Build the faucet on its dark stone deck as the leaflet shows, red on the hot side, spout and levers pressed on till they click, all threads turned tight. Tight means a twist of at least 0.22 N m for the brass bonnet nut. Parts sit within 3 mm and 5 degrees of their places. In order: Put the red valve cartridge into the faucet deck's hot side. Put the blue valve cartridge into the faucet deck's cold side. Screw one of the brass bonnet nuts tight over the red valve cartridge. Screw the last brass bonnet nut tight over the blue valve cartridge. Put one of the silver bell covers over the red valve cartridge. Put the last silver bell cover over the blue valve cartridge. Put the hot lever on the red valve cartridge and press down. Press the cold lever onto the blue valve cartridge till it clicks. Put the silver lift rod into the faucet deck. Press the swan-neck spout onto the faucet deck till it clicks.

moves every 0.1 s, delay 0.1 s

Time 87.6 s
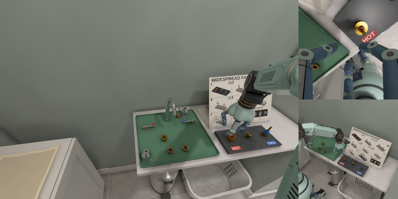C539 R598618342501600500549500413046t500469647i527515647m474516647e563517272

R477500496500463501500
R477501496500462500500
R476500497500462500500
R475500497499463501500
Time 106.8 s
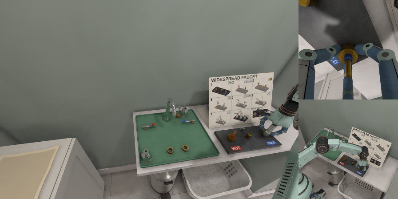C539 R661638351500600500587500550028t500477645i520510646m482510645e602547295

R500499502500554500500
R501499502500553500500
R501500502500553500500
R501500501500554500500
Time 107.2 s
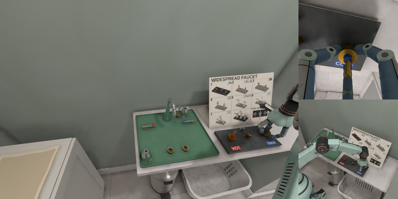C539 R661638351500600500596500472028t500477645i519510645m481509645e602547295

R501499501500553499500t500519491i477488486m524488485
R501499502500553499500
R501500502501553499500
R501499501501553500500
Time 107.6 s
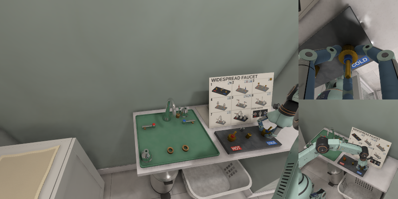C539 R661638351500600499546500411028t500478645i518512645m480510646e602547295

R501499501500554500500
R501500501500554500500
R501499501500553499500
R501499501500542499500
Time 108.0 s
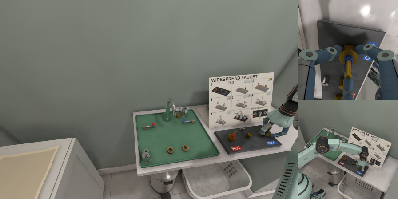C539 R661638351500600500468500405028t500479645i519512646m481511645e602547295

R501499501500520500500
Rt500516492i476485485m525486485
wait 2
Rt500509496i487493494m513493494
Rt500501500i499500500m501500500
Rt500498500i502501500m498501500
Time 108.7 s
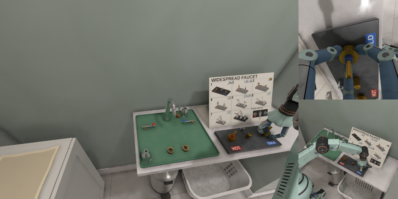C539 R661638351500600500443500418029t500479645i520512646m481512646e602547295

R501500500t500496500i503502500m497501500
Rt500496500m497501500
hold
Ri501500500
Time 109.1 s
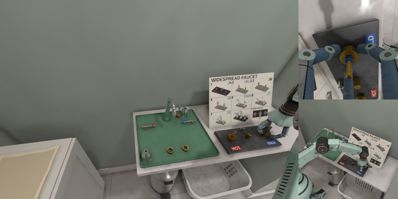C539 R662638352500600500444500417037t500475645i523514646m477514646e602547295

Rt500498500i502500500m498501500
R500500500500488500500t500497501m498501500
R500500500500467500500t500497501i502501500m498501500
R500500500500452500500i502501500
R500500500500448500500t500498500m499500500
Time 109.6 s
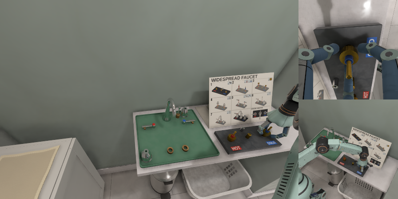C539 R662638352500600500464500407041t500472646i524514646m476515646e602547295

R499500500500447500500t500499500
R499500500500446500500
R500500500500447500500
R500500500500447500500
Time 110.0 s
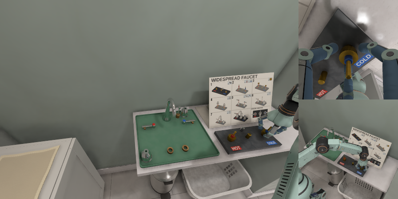C539 R661638352500600500542500409043t500470646i526515646m475515646e602547295

R500500500500447500500
R500500500500447500500
R500500500500447500500
R500500500500447500500
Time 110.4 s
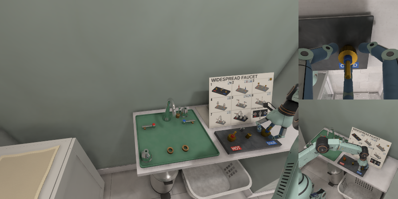C539 R661638352500600500595500468043t500470646i526515646m475515646e602547295

R500500500500446501500
R500500500500447501500
R500500500500447500500
R499500500500447500500
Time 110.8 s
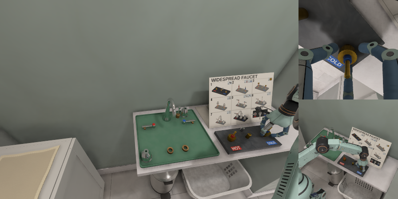C539 R661638352500600500589500546043t500470646i526515646m475515646e602547295

R499500500500447500500
R500500500500447500500
R500500500500447500500
R500500500500447500500
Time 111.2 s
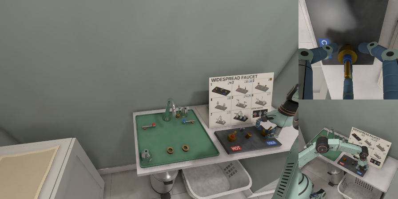C539 R661638351500600500528500596043t500470646i526515646m475515646e602547295

R500500500500446500500
R500499500500447500500
R499500500500447500500
R499500500500446500500
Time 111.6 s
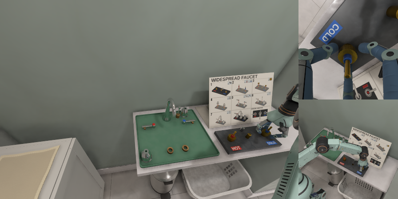C539 R661638351500600500451500587043t500470646i526515646m475515646e601547294

R500500500500459500500
R500500500500480500500
R500500500
hold
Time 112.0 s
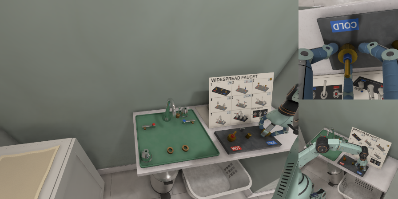C539 R661638351500600500411500546043t500470646i526515646m475515646e601547295

hold
Rt500504500i496498500m503498500
hold
Ri496498500m503498500
Rt500504500i496498500m503498500
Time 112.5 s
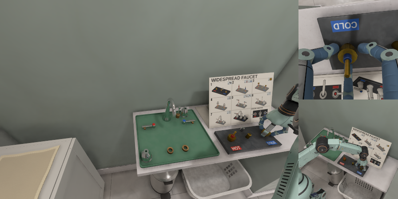C539 R661638351500600500411500545039t500473646i524514646m476514646e601547295

Rt500499500i496498500m503498500
Ri497498500m503498500
Rt500504498i496497498m505498498
Rt500512496i488492494m512493494
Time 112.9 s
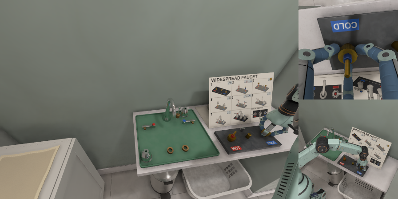C539 R661638351500600500411500546033t500473646i520512646m480511646e601547295

Rt500511497i489493495m511494495
Rt500512496i487492493m512493494
R500500500500512500500t500513495i485491492m515492493
R500500500500533500500t500514494i483490491m516491492
R500500500500548500500t500514494m516490491
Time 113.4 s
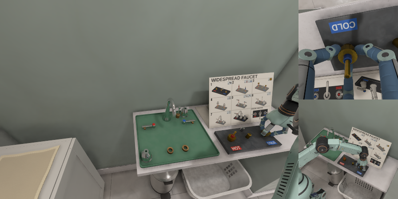C539 R661638351500600500418500557029t500476646i519511646m482511645e601547295

R500499500500553500500t500515493i481490489m517489490
R499499500500554500500t500517492i478488487m519487488
R499500500500554500500t500519491i476487486m522486487
R499499500500553500500m522486486
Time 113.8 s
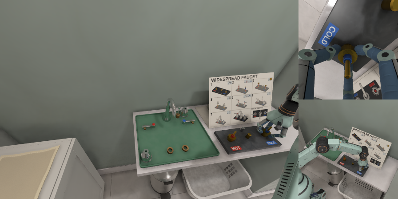C539 R661638351500600500484500599028t500476646i518511645m481511645e601547294

R499499500500553500500t500519491m523486486
R499499500500554500500i477488486
R499499500500553500500
R499499500500553500500
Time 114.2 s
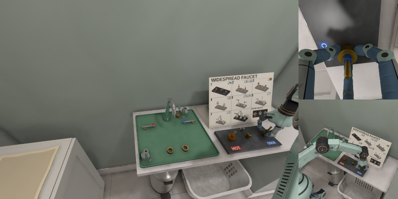C539 R661638351500600500559500580028t500477645i518511645m481511645e601547295

R498499500501554500500
R498499500501553500500
R498499500500553500500
R499499501500554500500
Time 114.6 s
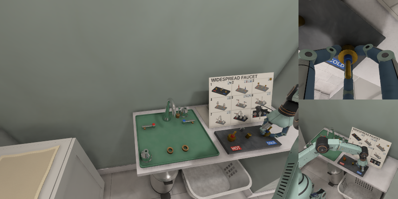C539 R661638351500600500599500512028t500477645i518512645m481512645e601547294

R499499501500553500500
R498499501500553500500
R498499501500554500500
R499499501501553500500
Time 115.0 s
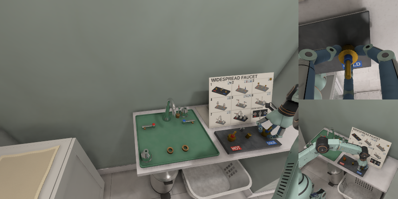C539 R661638351500600499578500437028t500478645i518512645m482512645e601547295

R499499501501553500500
R499499501500554500500
R499499501500554500500
R499499501500553500500
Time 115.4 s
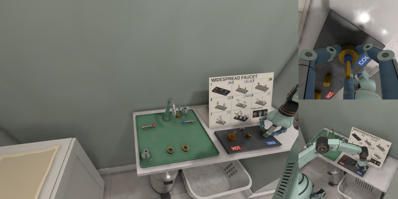C539 R661638351500600500508500400028t500478645i519512645m482512645e601547294

R499499501500553500500
R499499501500541500500i475488486
R499499501500520500500
hold
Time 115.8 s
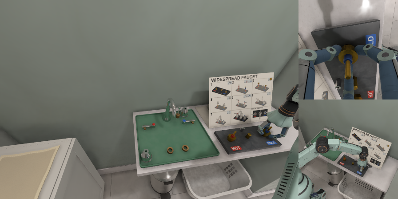C539 R661638351500600500445500416028t500478645i519512645m482512645e601547294

hold
Rt500514494i481491490m517488490
Rt500505498i493497497m506496497
Rt500499500i501500500m499500500
Rt500497500i502501500m497502500
Rt500496500i503502500m496502500
R500500501
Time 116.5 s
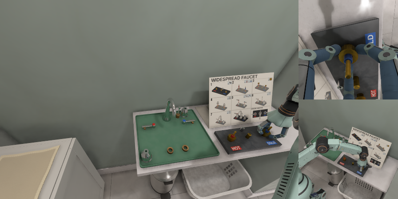C539 R661638351500600500444500417032t500475646i521513646m481513646e601547294

Rt500499500m498501500
hold
R500500500500496500500
R500500500500478500500t500499500i501501500m498500500
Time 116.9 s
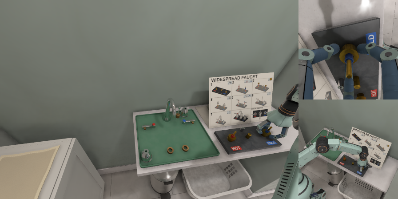C539 R661638352500600500444500417038t500473646i523514646m478515645e601547295

R500500500500458500500t500498501i502501501m497500501
R500500500500449500500
R500500500500447500500
R500500500500446500500t500499500i501500500
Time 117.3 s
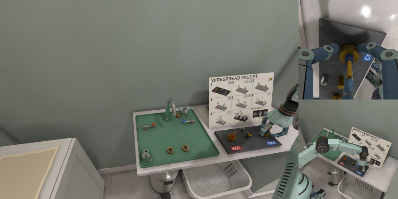C539 R661638352500600500493500400041t500472646i524515646m476514646e601547295

R500500499501447500500t500499500i501500500
R500500499501447500500m499500500
R500500500500446500500
R500500500500447500500
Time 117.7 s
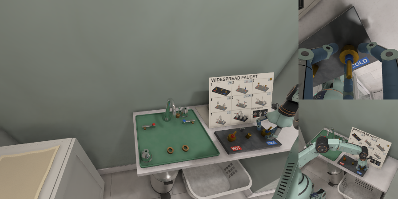C539 R661638351500600500567500426043t500471646i525515647m475514646e601547294

R500500500500447500500
R500500500500447500500
R500500500500446500500
R500500500500447500500
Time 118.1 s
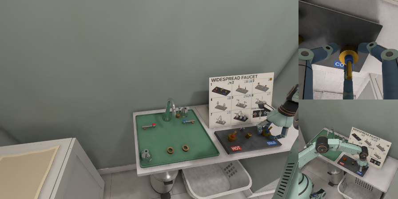C539 R661638351500600500600500498043t500470646i526515647m474515646e601547294

R500500500500447500500
R500500500500447500500
R500500500500447500500
R500500500500446500500
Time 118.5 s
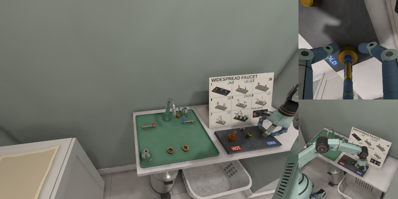C539 R661638351500600500571500570043t500470646i526515647m474515646e601547294

R500500500500446500500
R500500500500447500500
R500500500500447500500
R500500500500447500500
